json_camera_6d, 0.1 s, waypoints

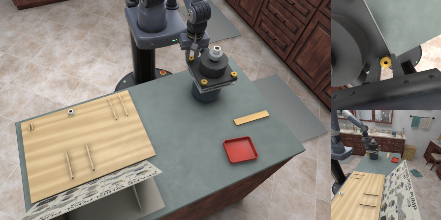R 111 -222 1049, -3 55 83, -98 13 -12, 25. Base. Camera 1782, 3 -55 -83
{"arm": {"position": [0.111, -0.222, 1.049], "rotation": [0.174, 0.825, -0.538, -0.984, 0.127, -0.123], "gripper": 0.025}, "base": [0.000, 0.000, 0.000]}

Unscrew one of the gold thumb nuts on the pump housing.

{"arm": {"position": [0.112, -0.223, 1.045], "rotation": [0.801, 0.515, -0.305, -0.598, 0.658, -0.458], "gripper": 0.000}, "base": [0.000, 0.000, 0.001]}
